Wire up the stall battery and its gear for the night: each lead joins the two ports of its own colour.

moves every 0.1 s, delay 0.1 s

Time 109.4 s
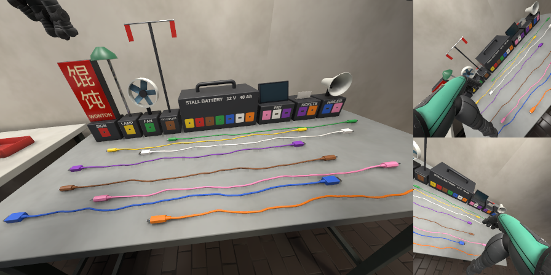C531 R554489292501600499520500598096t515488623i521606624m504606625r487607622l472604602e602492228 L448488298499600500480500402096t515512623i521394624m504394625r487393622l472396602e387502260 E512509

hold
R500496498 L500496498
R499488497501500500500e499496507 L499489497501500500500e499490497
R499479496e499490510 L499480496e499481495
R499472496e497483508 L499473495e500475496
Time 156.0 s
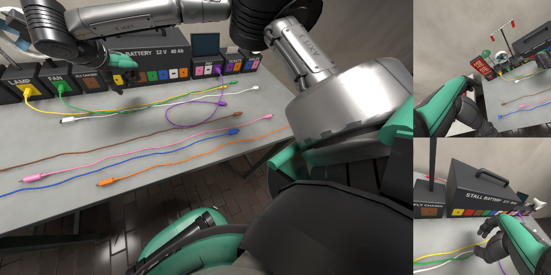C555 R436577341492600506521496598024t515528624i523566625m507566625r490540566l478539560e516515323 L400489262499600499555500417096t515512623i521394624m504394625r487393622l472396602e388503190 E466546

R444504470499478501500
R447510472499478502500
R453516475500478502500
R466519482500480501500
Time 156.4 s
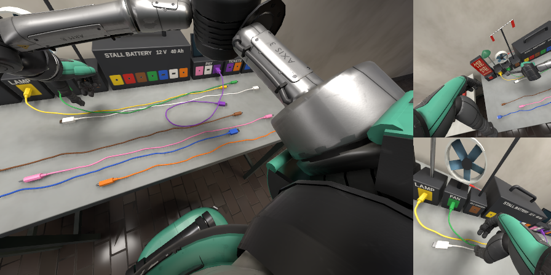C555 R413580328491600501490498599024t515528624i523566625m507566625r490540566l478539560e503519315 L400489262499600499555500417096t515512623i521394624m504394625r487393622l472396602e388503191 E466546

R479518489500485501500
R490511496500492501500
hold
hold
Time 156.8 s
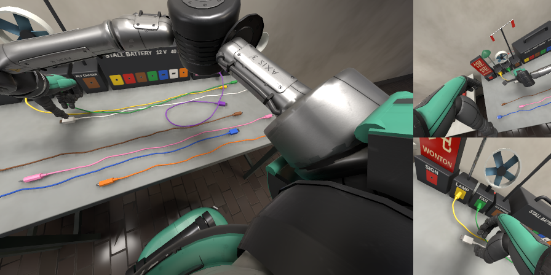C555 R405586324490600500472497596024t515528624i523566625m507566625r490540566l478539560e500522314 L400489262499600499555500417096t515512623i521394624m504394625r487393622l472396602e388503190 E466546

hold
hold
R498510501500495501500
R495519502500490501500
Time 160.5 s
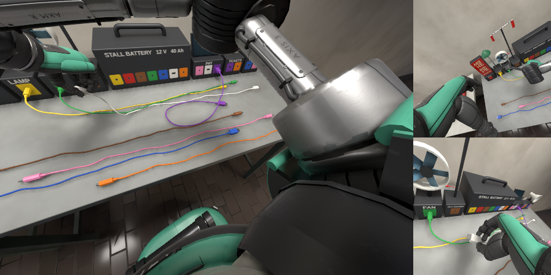C555 R432566327485598511544497590008t513536623i524561626m505558623r490543556l478541551e510511318 L400488262499600499555500417096t515512623i521394624m504394625r487393622l472396602e388503190 E466546

R562498517499527499500e534465504
R560507523498524498500e531473503
R557511529498521497500e531487507
R555515531498520497500e532499511
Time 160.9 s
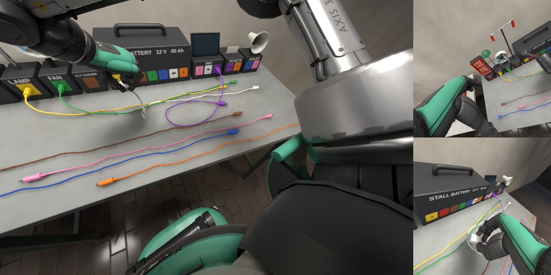C555 R456568336490598514572497569008t513536623i524561626m505558623r490543556l478541551e524500320 L400488262499600500555500417096t515512623i521394624m504394625r487393622l472396602e388502190 E466546

R555516532498520497500
R554517531499519497500
R551518531499519497500
R541523530499521497500
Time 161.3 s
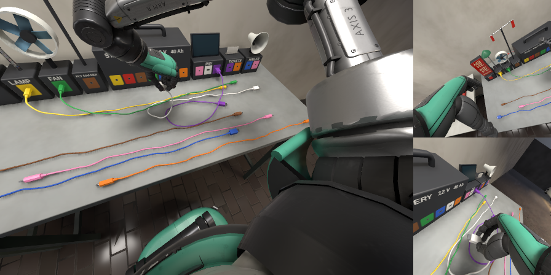C555 R478575349498599514588495547008t513536623i524561626m505558623r490543556l478541551e537504325 L400489262499600499555500417096t515512623i521394624m504394625r487393622l472396602e387503190 E466546

R529527528499522498500
R513526524499516498500
R500520518499509499500
R496510510
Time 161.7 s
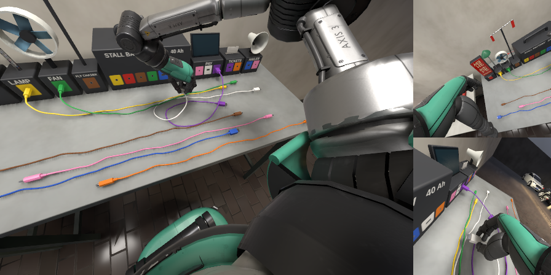C555 R486585359503599512597494525008t513536623i524561626m505558623r490543556l478541551e536511327 L400489262499600499555500417096t515512623i521394624m504394625r487393622l472396602e388503190 E466546

R498503503501501500500
hold
hold
hold
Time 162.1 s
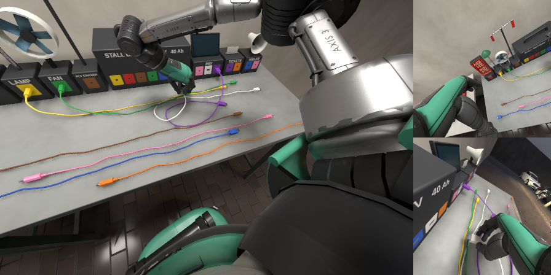C555 R485586360503599513597494524008t513536623i524561626m505558623r490543556l478541551e535512328 L400489262499600499555500417096t515512623i521394624m504394625r487393622l472396602e387503190 E466546

hold
R495499510500502500500
R490499519500503500500
R488499524500504500500
R488500524500504500500
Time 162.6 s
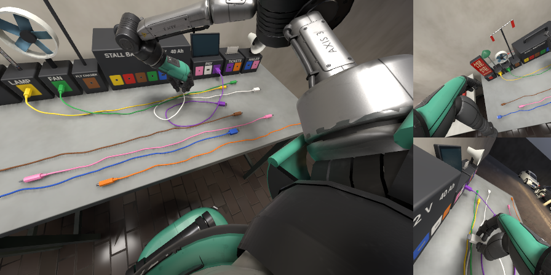C555 R483586365504599512597493522008t513536623i524561626m505558623r490543556l478541551e530514327 L400489262499600499555500417096t515512623i521394624m504394625r487393622l472396602e387503190 E466546

R489499525500504500500
R489500524500504500500
R491499520
R493499515501501500500
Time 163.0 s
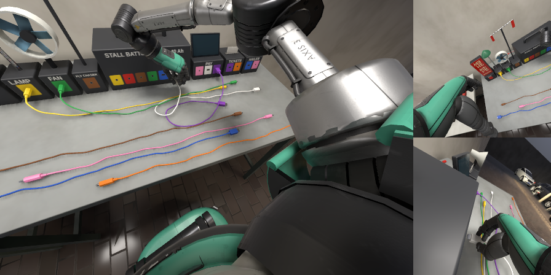C555 R478586375505599511599493515008t513536623i524561626m505558623r490543556l478541551e521519325 L400489262499600499555500417096t515512623i521394624m504394625r487393622l472396602e387503190 E466546

R495499511
R497499509
R498499506
R498498504
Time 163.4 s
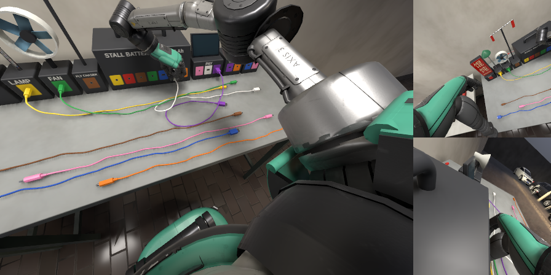C555 R476586380505599512599493515008t512536623i524561626m505558624r490543556l478541551e517521324 L400489262499600499555500417096t515512623i521394624m504394625r487393622l472396602e388503190 E466546

R497498504
R497499505
hold
R498500504
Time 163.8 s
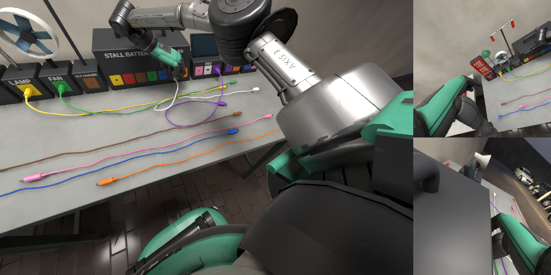C555 R476586380506599511599493515008t511537623i524561626m505558624r490543556l478541551e515522324 L400489262499600500555500417096t515512623i521394624m504394625r487393622l472396602e387503191 E466546

hold
hold
hold
R500499498
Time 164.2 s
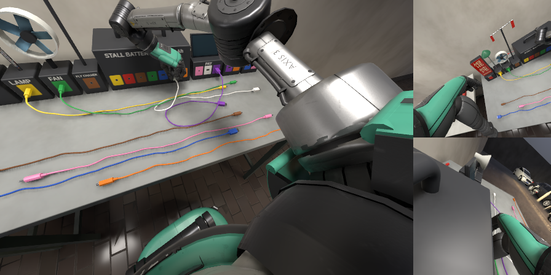C555 R476586380506599511599492515008t511537623i524562626m505559624r490543556l478541551e515522324 L400489262499600500555500417096t515512623i521394624m504394625r487393622l472396602e387503191 E466546

R502500492
R506500484
R510500476
R515498468e526483506
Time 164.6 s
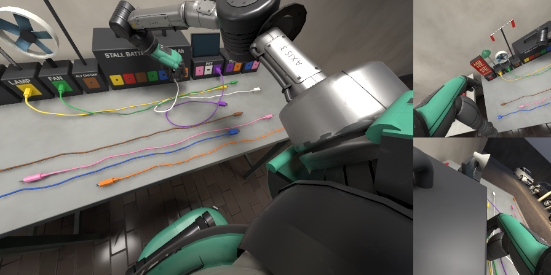C555 R478586376505599512599493515008t513536623i524561626m505558623r490543556l478541551e523518325 L400489262499600499555500417096t515512623i521394624m504394625r487393622l472396602e388502190 E466546

R517499462
R516500464
R513500471
R507500484
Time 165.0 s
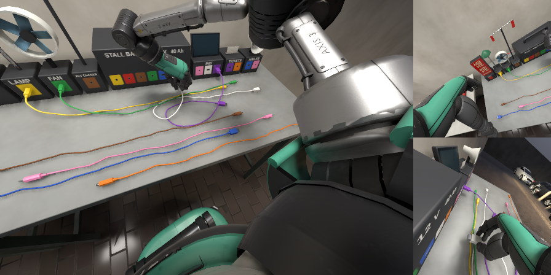C555 R484586362505599513599493515008t513536623i524561626m505558623r490543556l478541551e533512327 L400488262499600499555500417096t515512623i521394624m504394625r487393622l472396602e387502190 E466546

R503500494
hold
hold
hold
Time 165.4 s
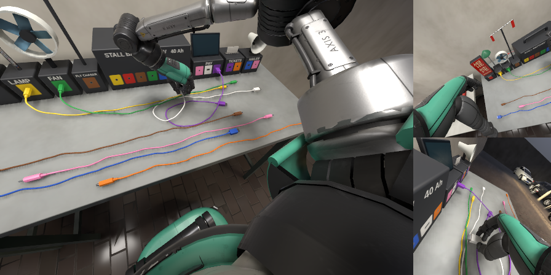C555 R485586359505599512599493515008t513536623i524561626m505558623r490543556l478541551e534512327 L400489262499600499555500417096t515512623i521394624m504394625r487393622l472396602e388502190 E466546

R495500511500501500500
R491500521
R489501526499502500500
R489501526
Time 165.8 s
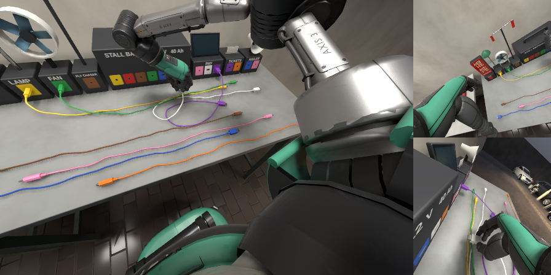C555 R482586366505599511599493514008t513536623i524561626m505558623r490543556l478541551e529515327 L400488262499600499555500417096t515512623i521394624m504394625r487393622l472396602e388502190 E466546

R489501527500502500500
R489500526
R491500521
R493499516
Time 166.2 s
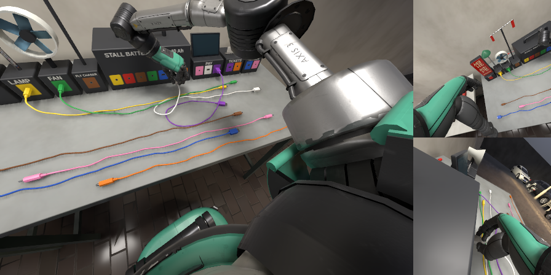C555 R478586376506599510599493512008t513536623i524561626m505558623r490543556l478541551e519520325 L400488262499600499555500417096t515512623i521394624m504394625r487393622l472396602e388502190 E466546

R495499512
R496499509
R497499505
R498498504
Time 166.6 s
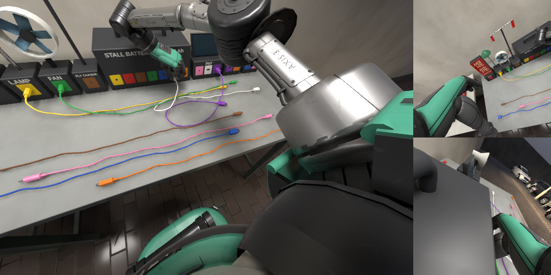C555 R476586380506599511599493512008t513536623i524561626m505558623r490543556l478541551e515522323 L400488262499600499555500417096t515512623i521394624m504394625r487393622l472396602e388502190 E466546

R498499504
R498499504
hold
hold
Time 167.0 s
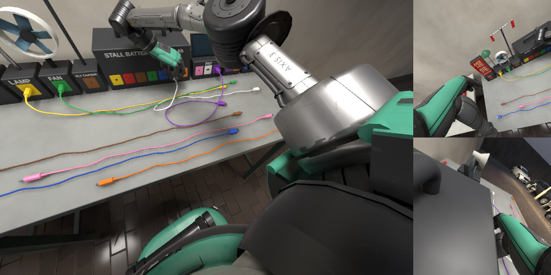C555 R476586381506599511599493512008t512537623i524562626m505558623r490543556l478541551e514523323 L400488262499600500555500417096t515512623i521394624m504394625r487393622l472396602e387503191 E466546

R499500503
hold
hold
R497500505
R496500508
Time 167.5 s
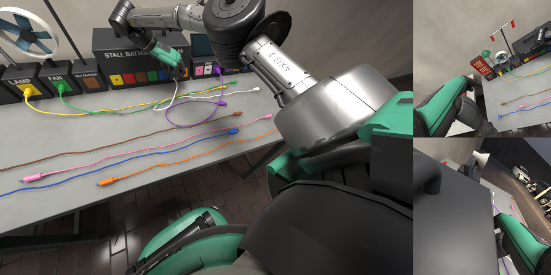C555 R476586381506599511599492512008t512537623i524562626m505558623r490543556l478541551e513523323 L400488262499600500555500417096t515512623i521394624m504394625r487393622l472396602e387503191 E466546

R495500509
R494500511
R494501512
R494501513
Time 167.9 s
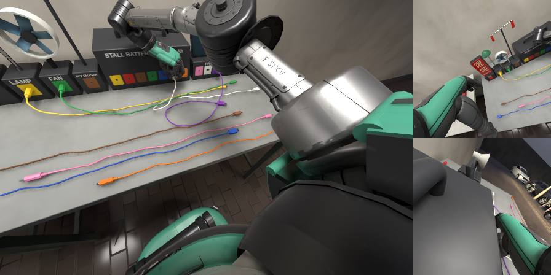C555 R474586383507599510599492511008t511537623i524562626m505558623r490543556l478541551e509526321 L400488262499600500555500417096t515512623i521394624m504394625r487393622l472396602e387503191 E466546

R494501511
hold
hold
hold
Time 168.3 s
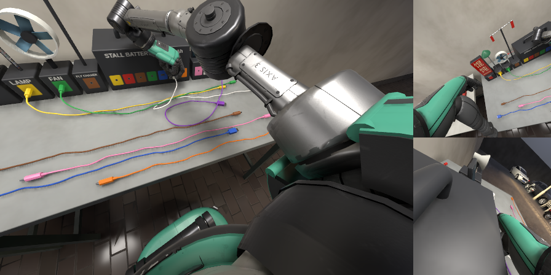C555 R474586384507599510599492511008t510539622i524563626m504561624r490543556l478541551e507527321 L400488262499600500555500417096t515512623i521394624m504394625r487393622l472396602e387503192 E466546

R499501502t507518493i497483494m501489496r500500501
R503500495t506507498i498490497m501494499r500500503l500500502
R502500494500500501500t505495501i499497499m501501501r500498507l500499503
R501499495t504492501i499500499m501504501r500497508l501498507
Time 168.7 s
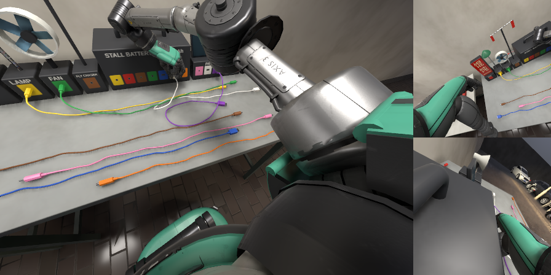C555 R476585382506599512599492512009t512537623i524563626m505560624r490543558l478541552e513523323 L400489262499600499555500417096t515512623i521394624m504394625r487393622l472396602e387502190 E466546

R500495495t503492501m501504502r500498506
R501489492t502494501m501504502r500499504
R503481483500499500500t500498501i500499499m500501501l500500502
R503476471499496500500
